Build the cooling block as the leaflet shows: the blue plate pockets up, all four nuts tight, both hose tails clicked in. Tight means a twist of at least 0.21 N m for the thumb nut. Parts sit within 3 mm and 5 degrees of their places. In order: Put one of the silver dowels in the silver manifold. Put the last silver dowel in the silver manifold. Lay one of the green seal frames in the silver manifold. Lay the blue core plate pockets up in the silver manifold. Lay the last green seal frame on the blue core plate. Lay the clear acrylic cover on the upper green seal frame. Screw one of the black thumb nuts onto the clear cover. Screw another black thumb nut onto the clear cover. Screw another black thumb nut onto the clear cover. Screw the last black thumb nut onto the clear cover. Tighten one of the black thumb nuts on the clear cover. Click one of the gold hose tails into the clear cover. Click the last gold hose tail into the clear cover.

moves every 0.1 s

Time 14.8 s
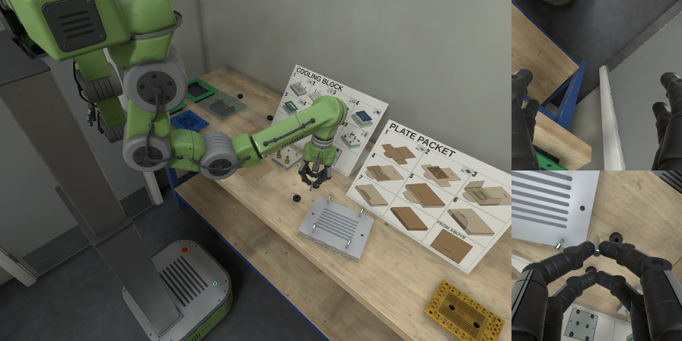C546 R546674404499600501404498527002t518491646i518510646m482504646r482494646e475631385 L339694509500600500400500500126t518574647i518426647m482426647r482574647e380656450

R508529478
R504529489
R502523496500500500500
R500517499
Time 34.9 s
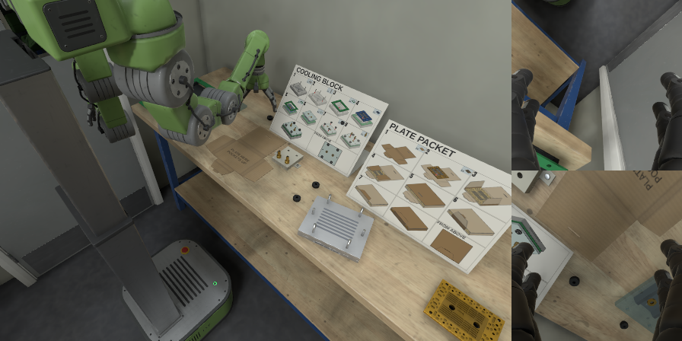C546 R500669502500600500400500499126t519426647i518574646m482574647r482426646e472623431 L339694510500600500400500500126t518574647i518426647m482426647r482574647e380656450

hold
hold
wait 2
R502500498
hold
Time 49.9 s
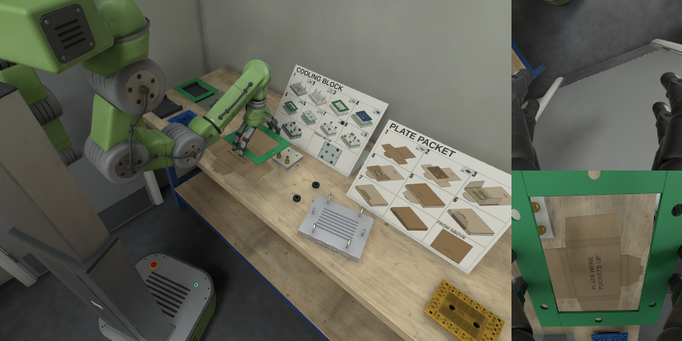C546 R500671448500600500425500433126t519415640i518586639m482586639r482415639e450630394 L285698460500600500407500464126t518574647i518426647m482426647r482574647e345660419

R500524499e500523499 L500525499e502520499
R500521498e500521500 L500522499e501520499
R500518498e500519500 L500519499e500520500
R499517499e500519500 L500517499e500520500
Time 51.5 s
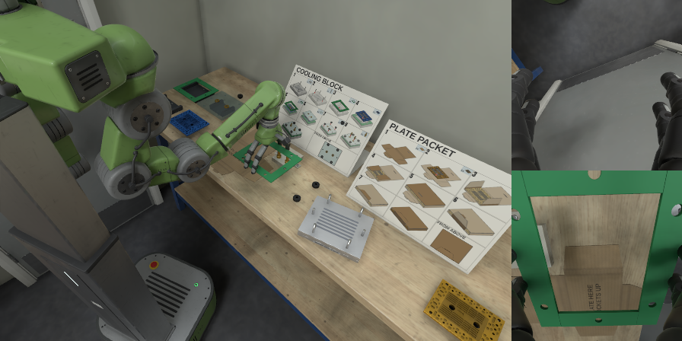C546 R512680437500600500429500429126t519415640i518586639m482586639r482415639e454640392 L285712460500600500407500464126t518574647i518426647m482426647r482574647e345674419

R536489463500495500500
R536492463500495500500e518494497
R536494463499495499500
R537497462499495499500
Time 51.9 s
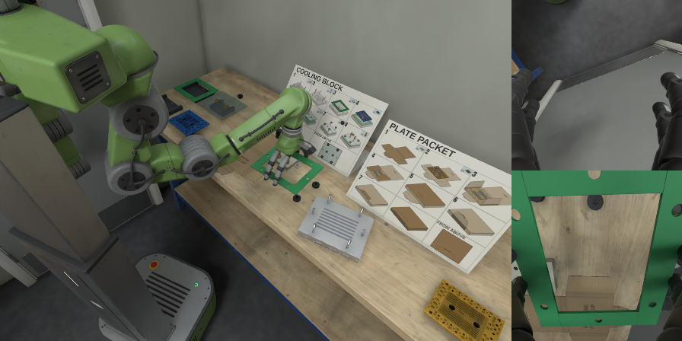C546 R528677421499600500435500424126t519415640i518586639m482586639r482415639e461637390 L285712460500600500407500464126t518574647i518426647m482426647r482574647e345674419

R537499462500495500500
R537501462500495500500
R537502463500495499500
R536505463499495498500
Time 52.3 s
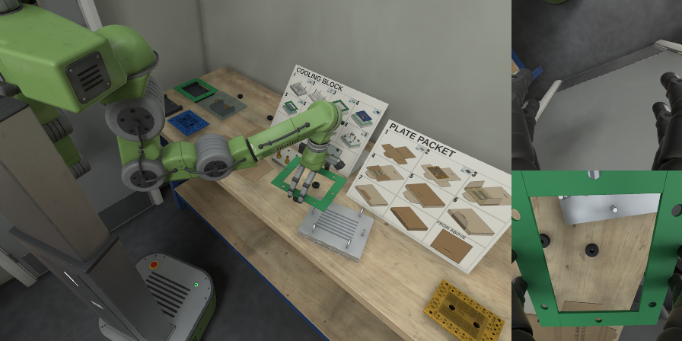C546 R545678405498600501442499419126t519415640i518586639m482586639r482415639e473634387 L285712460500600500407500464126t518574647i518426647m482426647r482574647e345674419

R535508463499495499500
R533511466500495499500
R531512469500495499500
R525512475500496499500
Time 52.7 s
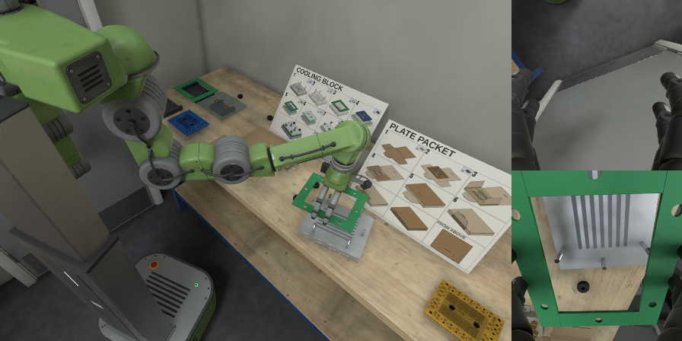C546 R560682390497600500448499414126t519415640i518586639m482586639r482415639e485632383 L285712460500600500407500464126t518574647i518426647m482426647r482574647e345674419

R519511481500497498500
R511511488
R504509495
R501505499
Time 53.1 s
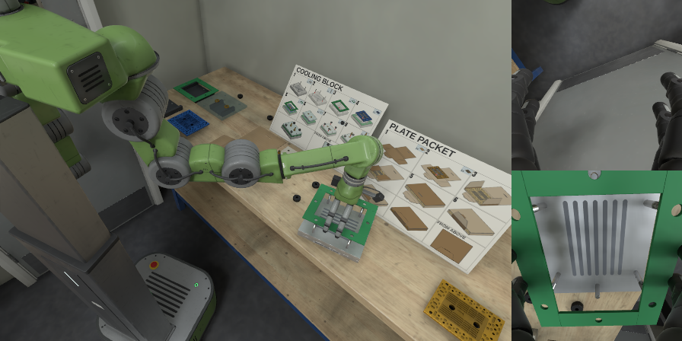C546 R566688384498600500451499413126t519415640i518586639m482586639r482415639e490633381 L285712460500600500407500464126t518574647i518426647m482426647r482574647e345674419

hold
Ri500469510m500462511r500534510
hold
hold
hold
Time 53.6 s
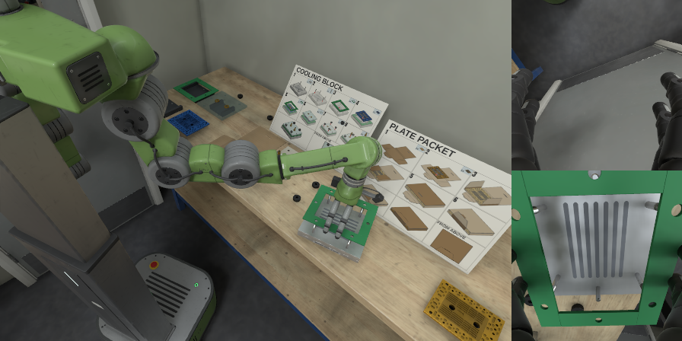C546 R566688384499600500451499413126t519415640i518586639m482586639r482415639e490633381 L285712460500600500407500464126t518574647i518426647m482426647r482574647e345674419

hold
R498498500
hold
R498499500500499500500
hold
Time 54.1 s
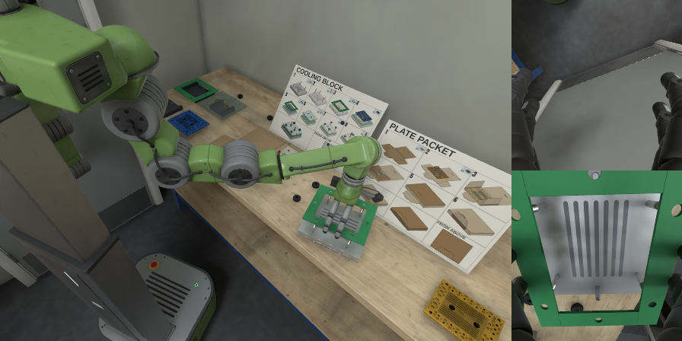C546 R565688384499600500451499413126t519415640i518586639m482586639r482415639e489633381 L285712460500600500407500464126t518574647i518426647m482426647r482574647e345674419

hold
hold
R499500499
R499502499
R499503500
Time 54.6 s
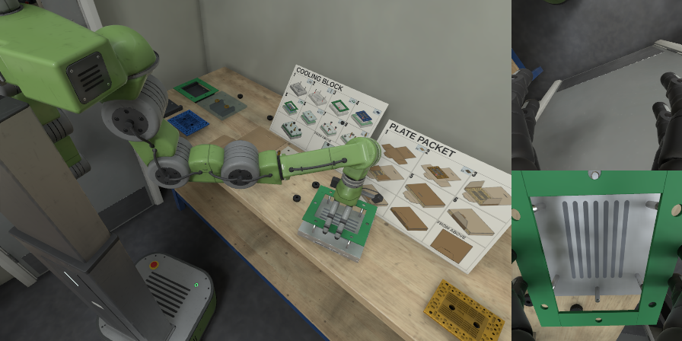C546 R566689384499600500451499413126t519415640i518586639m482586639r482415639e489634381 L285712460500600500407500464126t518574647i518426647m482426647r482574647e345674419

R499504500
R499504500
R499504499
R499504499
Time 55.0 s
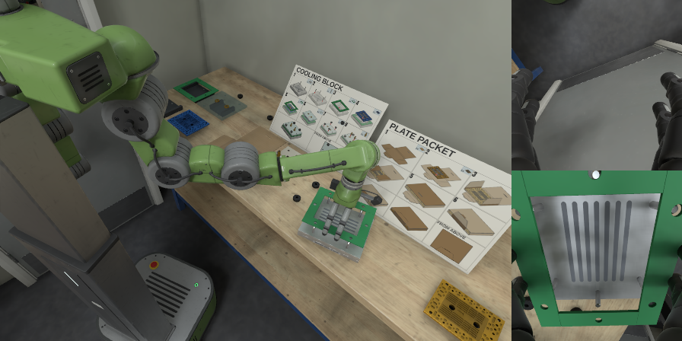C546 R566691384499600500451499413126t519415640i518586639m482586639r482415639e489635381 L285712460500600500407500464126t518574647i518426647m482426647r482574647e345674419

R499504499
R499504500
R499504500
R499503500
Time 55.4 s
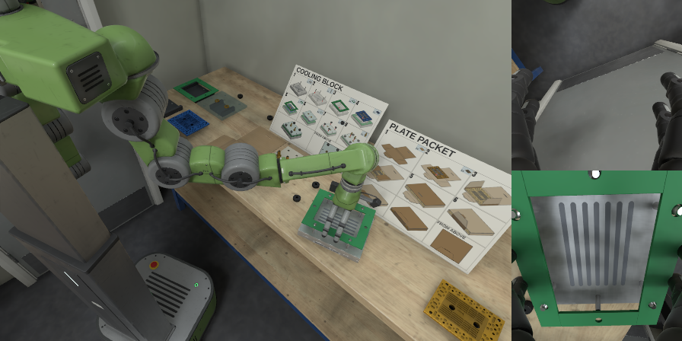C546 R566694384499600500451499413126t519415640i518586639m482586639r482415639e489636381 L285712460500600500407500464126t518574647i518426647m482426647r482574647e345674419

R499503499
R499504499
R499504500
R499504500
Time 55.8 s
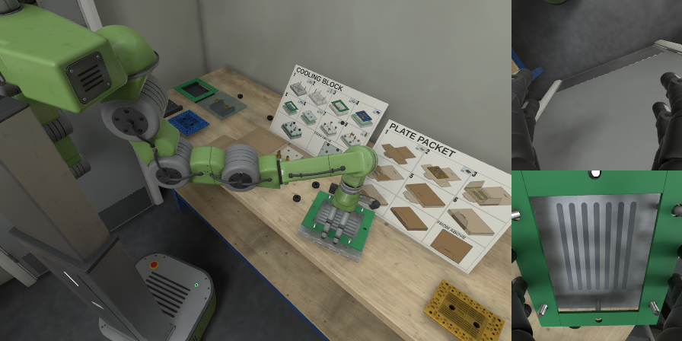C546 R566696384499600500451499413126t519415640i518586639m482586639r482415639e489637381 L285712460500600500407500464126t518574647i518426647m482426647r482574647e345674419

R499504499
R499504499
R498504500
R499504500
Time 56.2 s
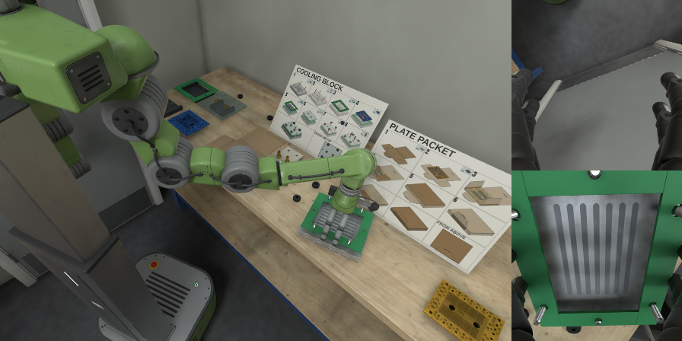C546 R566698384499600500451499413126t519415640i518586639m482586639r482415639e489638381 L285712460500600500407500464126t518574647i518426647m482426647r482574647e345674419

R499504500
R499503499
R499503499
R499504500
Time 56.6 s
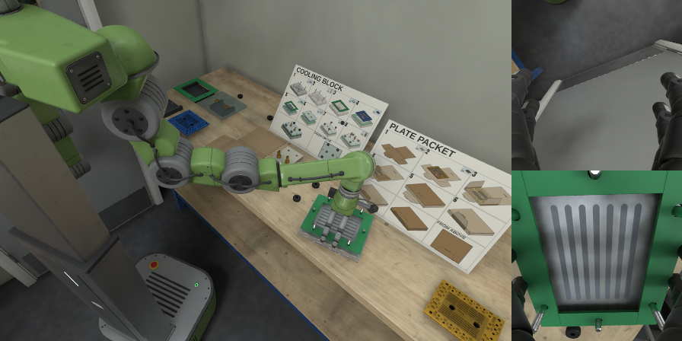C546 R566701384499600500451499413126t519415640i518586639m482586639r482415639e489639381 L285712460500600500407500464126t518574647i518426647m482426647r482574647e345674419

R499504500
R499504500
R499503499
hold
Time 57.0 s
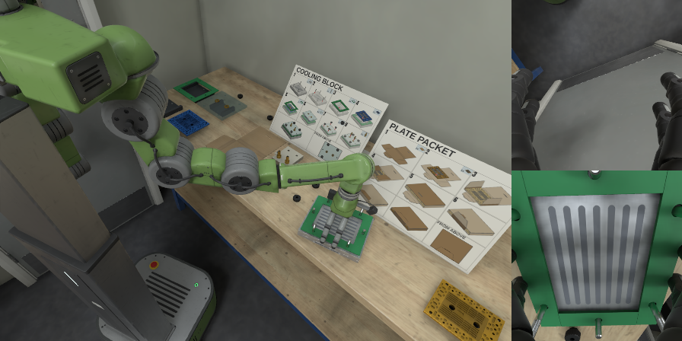C546 R566702384499600500451500413126t519415640i518586639m482585639r482415639e489640381 L285712460500600500407500464126t518574647i518426647m482426647r482574647e345674419

hold
Rt500513505i500484506m500479508r500518507
R499499500t500501501i500499501m500498501r500502501
Rt500499499i500501499m500501499r500499499
R499498500t500499499i500501499m500501499r500499499
Rt500499499i500501499m500501499r500498499
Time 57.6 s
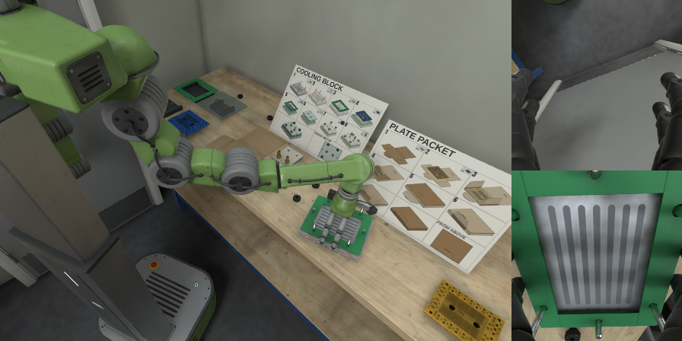C546 R566702384499600500451500413126t519413638i518588637m482588638r482413638e489640381 L285712460500600500407500464126t518574647i518426647m482426647r482574647e345674419

R499495500t500498498i500502498m500502498r500498498
R498487500t500491493i500509495m500509495r500492495
R498477501i500508495m500508495r500492495
R495468507
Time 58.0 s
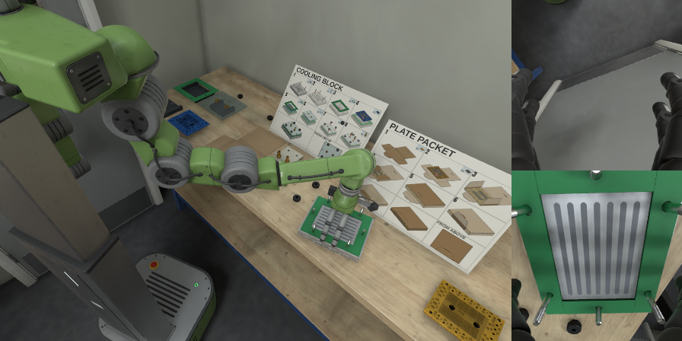C546 R565697384499600500451500413126t519406633i518594634m482594634r482407634e489638381 L285712460500600500407500464126t518574647i518426647m482426647r482574647e345674419

R490464515
R483466527
R478472537500501500500
R475479543500502501500
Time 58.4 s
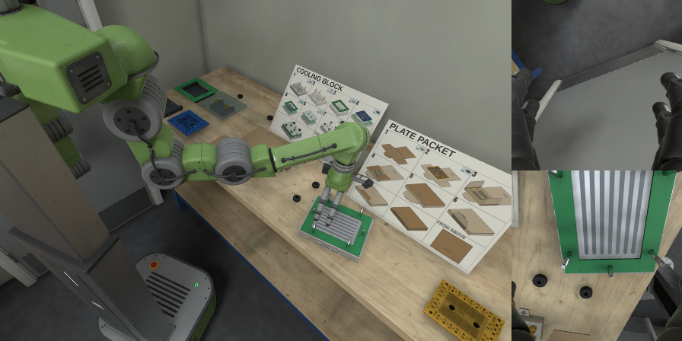C546 R559683395500600500451500413126t519404631i518595633m482595633r482404633e484634385 L285712460500600500407500464126t518574647i518426647m482426647r482574647e345674419

R473484545500503501500
R472487545500503501500
R471487544500502501500
R470488544500502501500
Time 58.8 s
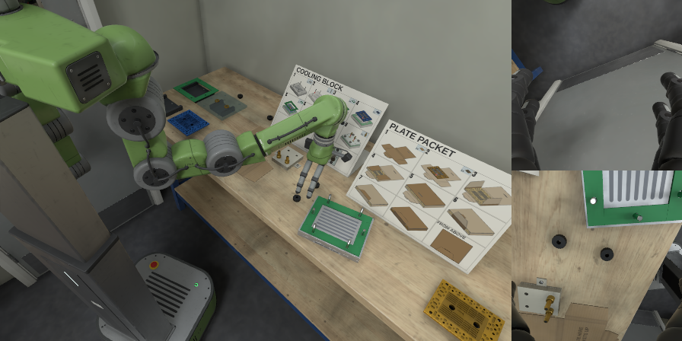C546 R547676415500600499447499415126t519404631i518595633m482595633r482404633e476633392 L285712460500600500407500464126t518574647i518426647m482426647r482574647e345674419

R470489544501502501500
R469489543501502501500
R468489542500502501500
R467490541500502500500
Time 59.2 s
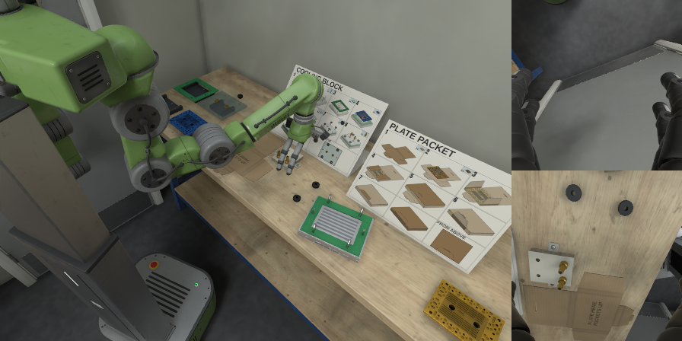C546 R533672434500600499444499417126t519404631i518595633m482595633r482404633e470632398 L285712460500600500407500464126t518574647i518426647m482426647r482574647e345674419

R466491541501502500500
R465491540501502501500
R464492539500502501500
R464492538500502501500
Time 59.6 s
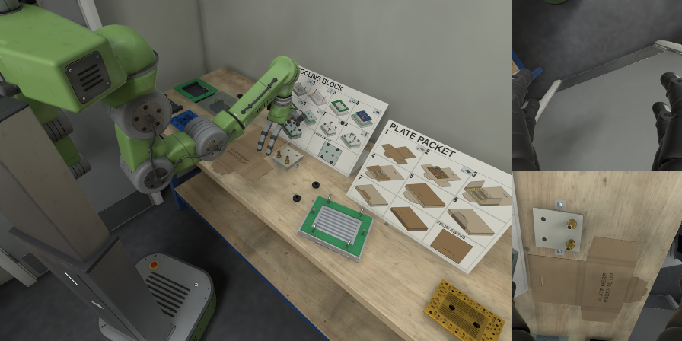C546 R518668452500600499442499419126t519404631i518595633m482595633r482404633e464631404 L285712460500600500407500464126t518574647i518426647m482426647r482574647e345674419

R463493538501502501500
R463494537501502500500
R462495536501502500500
R461495536501502501500e489494516
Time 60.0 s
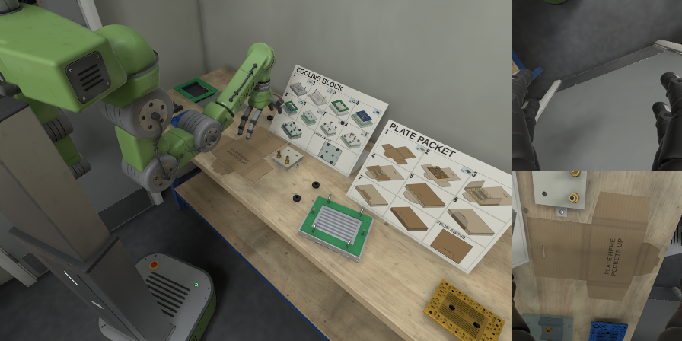C546 R501666469500600499439500421126t519404631i518595633m482595633r482404633e459630411 L285712460500600500407500464126t518574647i518426647m482426647r482574647e345674419

R460496534500502501500e489492516
R459496533501502500500e488493516
R458497533501502500500e487494516
R458498532501502501500e487493517
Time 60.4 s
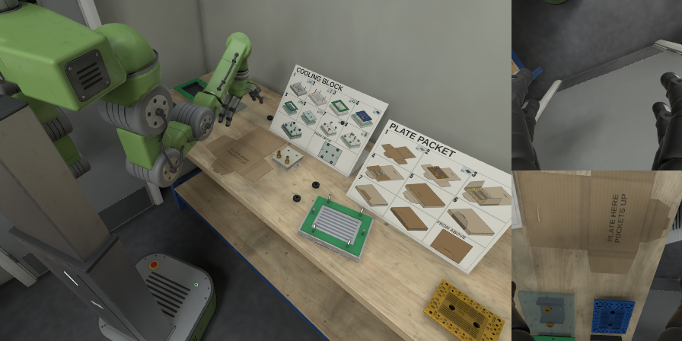C546 R483664485500600499436500423126t519404631i518595633m482595633r482404633e454626418 L285712460500600500407500464126t518574647i518426647m482426647r482574647e345674419

R457499531501503501500e487492517
R457500529e486491517 Le500500500
R456500528501502500500e485494518
R456500527501502500500e484498520
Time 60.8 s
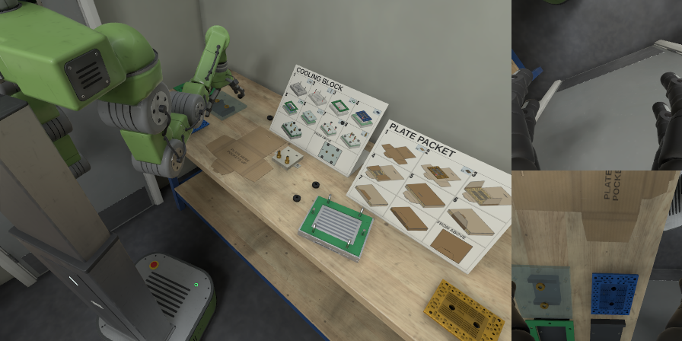C546 R464664498500600499434499425126t519404631i518595633m482595633r482404633e447622426 L285713460500600500407500464126t518574647i518426647m482426647r482574647e345673419

R455501526501502500500e484499521
R454502525501502501500
R454502524501502501500
R454503523501502500500
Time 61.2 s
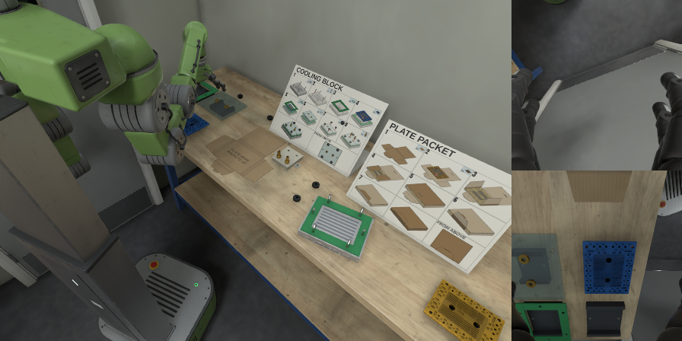C546 R443665510500600499431499427126t519404631i518595633m482595633r482404633e439622436 L285712460500600500407500464126t518574647i518426647m482426647r482574647e345674419

R456504522501502500500
R461507519502502501500
R468510515502502501500
R479512510
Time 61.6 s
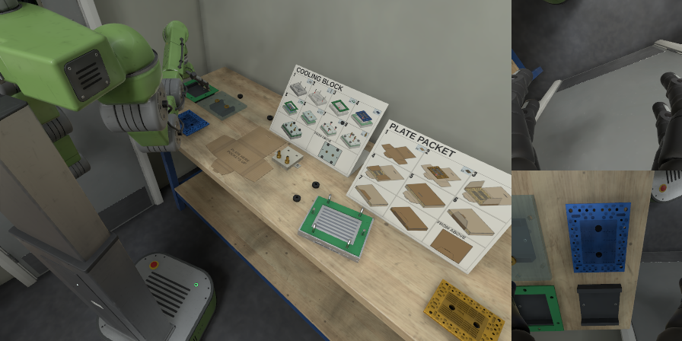C546 R425669519500600499429499430126t519404631i518595633m482595633r482404633e431622444 L284713460500600500407500464126t518574647i518426647m482426647r482574647e345674419

R489512505
R496511502
R500509499
R501504499
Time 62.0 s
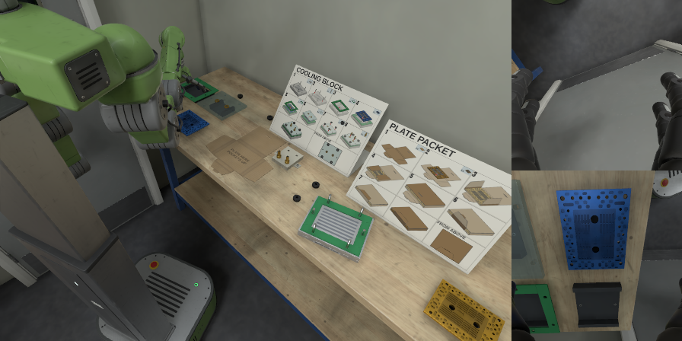C546 R421674521500600500429500430126t519404631i518595633m482595633r482404633e430624445 L285712460500600500407500464126t518574647i518426647m482426647r482574647e345674419

R501501499
hold
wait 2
R501499498
R503499497
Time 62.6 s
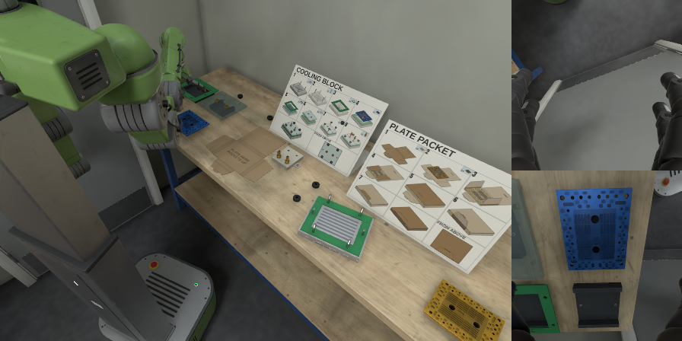C546 R422674521500600500429500430126t519404631i518595633m482595633r482404633e430625445 L285713460500600500407500464126t518574647i518426647m482426647r482574647e345674419

hold
hold
hold
R500515499t499504504i500495503m500495503r500505503
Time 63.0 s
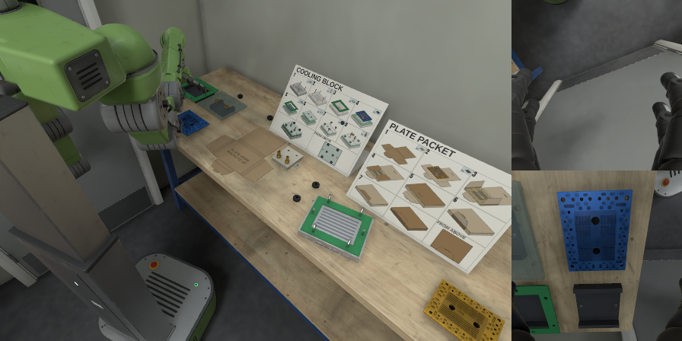C546 R422674521500600500429500430126t519404631i518595633m482595633r482404633e430625445 L285713460500600500407500464126t518574647i518426647m482426647r482574647e345674419

R500532500t499510508i500489507m500490507r500510507
R500538500t500512509i500488508m500488508r500512508
R500536500t500513509i500489508m500489507r500510507
R500534499t500510507m500494504r500507505
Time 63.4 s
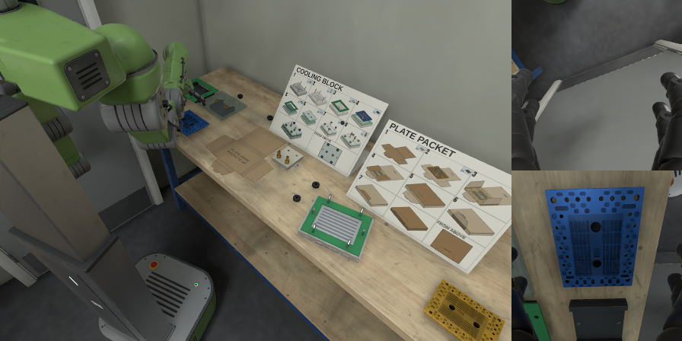C546 R422690521500600499429499430126t518416640i518585640m482585640r482415640e430631445 L285713460500600500407500464126t518574647i518426647m482426647r482574647e345674419

R500529499t500503502i500495503m500495503r500506504
R500523499t500502501i500495502m500496502r500506503
R500517499t500499499i500495502m500498501r500505502
R501511499t500507503i500485506m500487505r500515506
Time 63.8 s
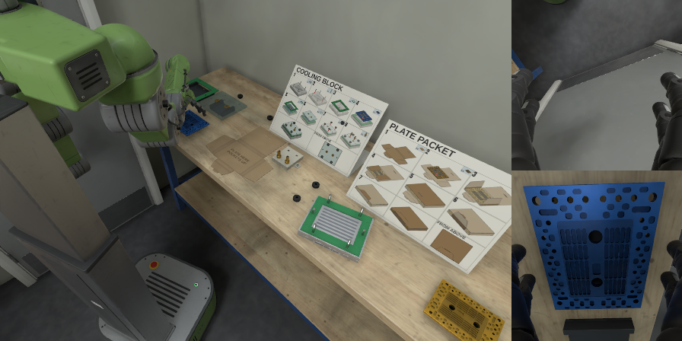C546 R422701521500600499429499430126t518421643i518578644m482580643r482421644e430635445 L285713460500600500407500464126t518574647i518426647m482426647r482574647e345674419

R501506499t500501501i500500501m500498502r500501501
Rt500508503i500489504m500488505r500512504
R500500499t500498500i500506498m500504499r500494498
Ri500505498r500495498
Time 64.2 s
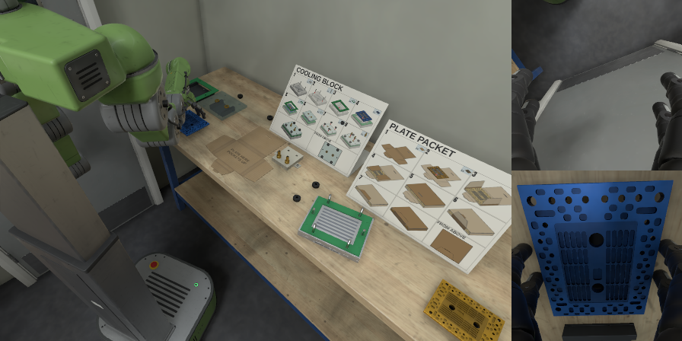C546 R422703522500600500429500430126t518426646i518571647m482572647r482430647e430636445 L285713460500600500407500464126t518574647i518426647m482426647r482574647e345674419

hold
hold
R501499498t500508501i500494501m500495501r500506501
Rt500514502i500488502m500489502r500512502
